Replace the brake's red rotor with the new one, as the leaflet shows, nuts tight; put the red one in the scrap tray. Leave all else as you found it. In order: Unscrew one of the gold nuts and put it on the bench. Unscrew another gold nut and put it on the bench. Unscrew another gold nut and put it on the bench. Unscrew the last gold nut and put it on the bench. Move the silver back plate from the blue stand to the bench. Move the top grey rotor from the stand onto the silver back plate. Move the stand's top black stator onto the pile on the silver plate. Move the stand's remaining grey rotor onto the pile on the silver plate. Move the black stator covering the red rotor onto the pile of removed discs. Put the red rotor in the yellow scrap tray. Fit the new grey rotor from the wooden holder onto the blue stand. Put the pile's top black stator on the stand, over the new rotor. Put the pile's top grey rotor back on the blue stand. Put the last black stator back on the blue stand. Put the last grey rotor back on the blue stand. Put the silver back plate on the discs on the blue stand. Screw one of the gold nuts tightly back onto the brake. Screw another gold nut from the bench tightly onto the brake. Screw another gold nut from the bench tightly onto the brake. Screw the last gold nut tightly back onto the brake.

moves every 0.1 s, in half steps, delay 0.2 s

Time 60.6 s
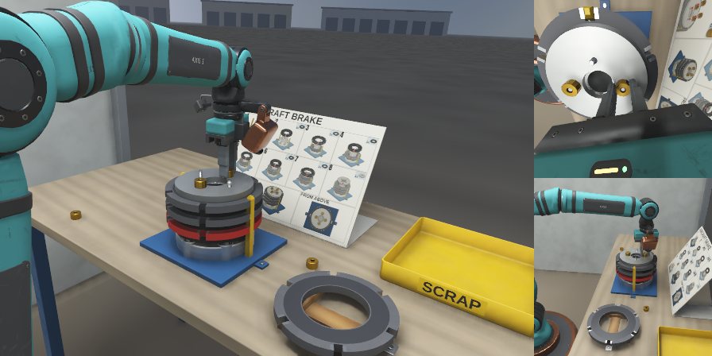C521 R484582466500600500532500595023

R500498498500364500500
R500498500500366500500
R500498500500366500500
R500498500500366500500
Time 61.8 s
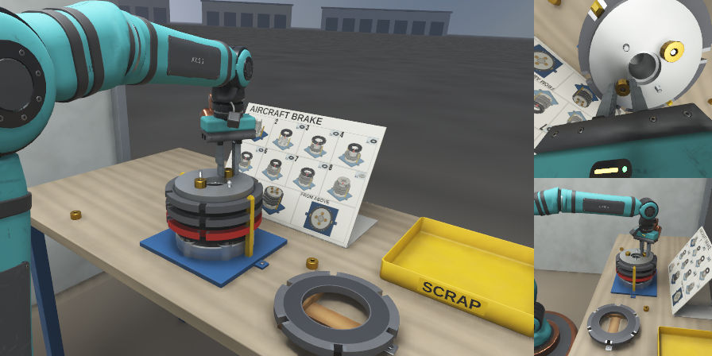C521 R485582466500600500414500449023

R497498500500366500500
R497498499500364500500
R497498499500364500500
R496498499500364500500
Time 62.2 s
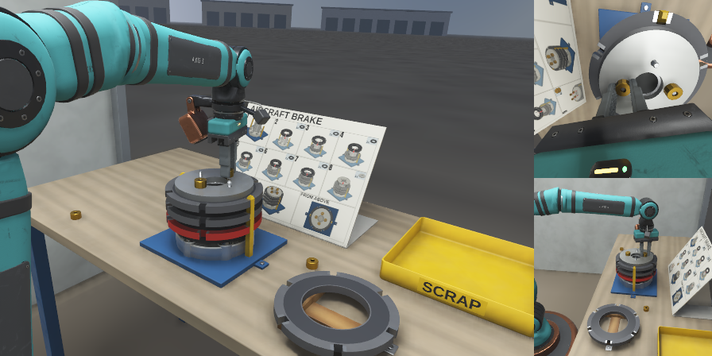C521 R485582466500600500468500405023

R496498500500368500500
R496498499500402500500
R496498498500448500510
R497498498500520500508
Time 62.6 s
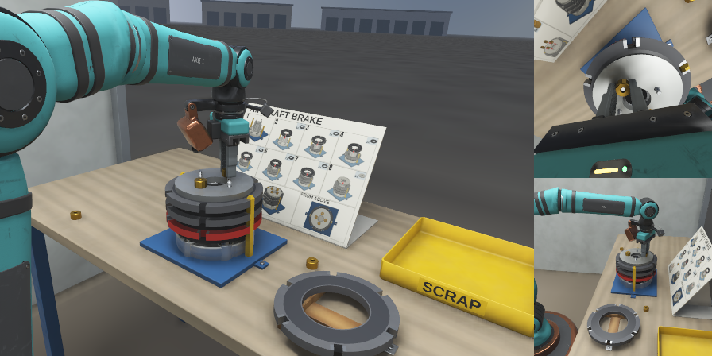C521 R485582466500600500554500416023

R497498497500578500500
R498496499500618500500
R500496500500632500500
R501498498500636500500
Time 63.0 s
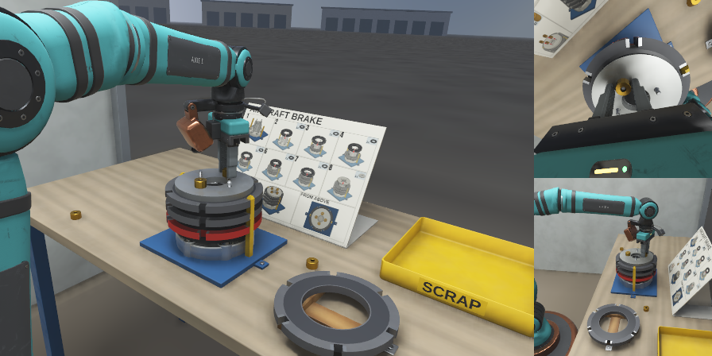C521 R484582466500600500543500410031

R500498498500636500500
R500498498500636500500
R498496499502636499500
R499498498502636499500
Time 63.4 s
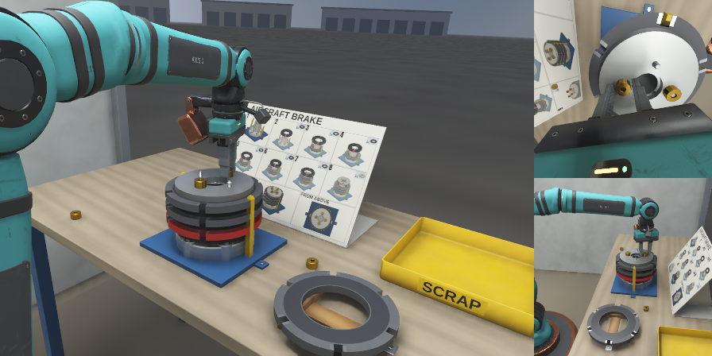C521 R484582466500600500464500407031

R498498497502636499500
R500498497500636500500
R499498497500636500500
R499496498500634500500
